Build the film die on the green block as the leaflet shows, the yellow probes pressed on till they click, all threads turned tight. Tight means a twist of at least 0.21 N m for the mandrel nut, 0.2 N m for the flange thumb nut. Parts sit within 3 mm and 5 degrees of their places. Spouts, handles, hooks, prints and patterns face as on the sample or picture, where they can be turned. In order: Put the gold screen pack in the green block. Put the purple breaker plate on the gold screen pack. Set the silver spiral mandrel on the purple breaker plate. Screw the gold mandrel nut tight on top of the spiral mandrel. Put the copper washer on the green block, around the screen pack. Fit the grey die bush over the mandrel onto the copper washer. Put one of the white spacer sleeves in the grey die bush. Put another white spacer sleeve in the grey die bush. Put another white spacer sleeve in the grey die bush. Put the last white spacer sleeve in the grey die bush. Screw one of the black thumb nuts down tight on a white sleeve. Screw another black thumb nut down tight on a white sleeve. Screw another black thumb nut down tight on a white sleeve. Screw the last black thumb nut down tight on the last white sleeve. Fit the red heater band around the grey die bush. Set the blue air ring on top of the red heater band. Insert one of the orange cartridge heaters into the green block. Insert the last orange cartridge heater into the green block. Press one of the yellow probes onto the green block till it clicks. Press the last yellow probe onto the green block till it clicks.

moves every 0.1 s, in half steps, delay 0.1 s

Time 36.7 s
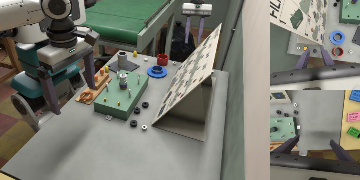C538 R457601369500600500445500417128e385547349 L573613486497590456400500506045e512554555

L552562497494466499500
L547580482494472499500
L533582473497482498500
L520566472498492499500
L508540479
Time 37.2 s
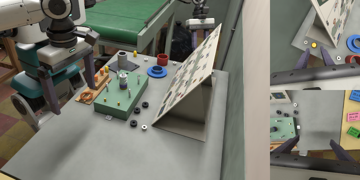C538 R457601369500600500445500417128e385547349 L585633482508588453402499482045e515562550

L503516492501498498500
hold
L500498500
hold
L501510494
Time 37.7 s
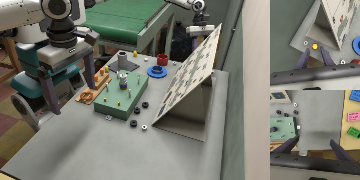C538 R457601369500600500445500417128e385547349 L586635481509588453402500481045e515563549

L501528484
L501538479
L502536482
L503522488
L501510494
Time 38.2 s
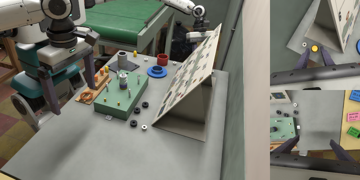C538 R457601369500600500445500417128e385547349 L586643477509588453402500481045e517566545

hold
hold
hold
L499500502500500500460
L500500500500500500460e498492499
L500500500500500500460
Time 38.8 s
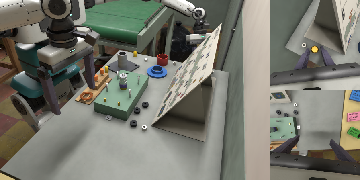C538 R457601369500600500445500417128e385547349 L586643476509588453402500481045e517566545

hold
L500500500500500500460
L500500500500500500490
L500486500500500500490
L499462502500500500490
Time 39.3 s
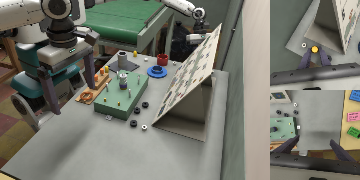C538 R457601369500600500445500417128e385547349 L586642476509588453402500481031e517565545

L494434501
L488408504
L479398511499498502500
L467398515499496502500
L454406521500494500500
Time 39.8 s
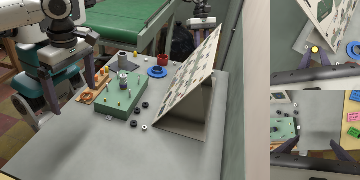C538 R457601369500600500445500417128e385547349 L582619478510588453402500479031e513556553

L441414527500492500500e462470566
L431426532499490502500e457482570
L420440537499490502500e455500573
L412454539499490502500e452518574
L406466541499488502500
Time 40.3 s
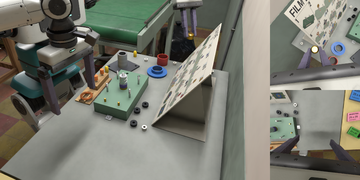C538 R457601369500600500445500417128e385547349 L562600487515587454405501470031e501553572

L405476542501488503500
L403482543501488503500
L400486539501488503500
L398486531501486503500
L396484515501484503500
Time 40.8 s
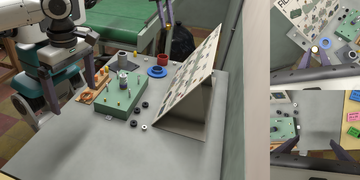C538 R457601369500600500445500417128e385547349 L536595498521587456409500458031e488568586

L396482501501484503500
L399480480501482503500
L406480458501482503500
L417482437501484503500
L432482420499484502500e540394452
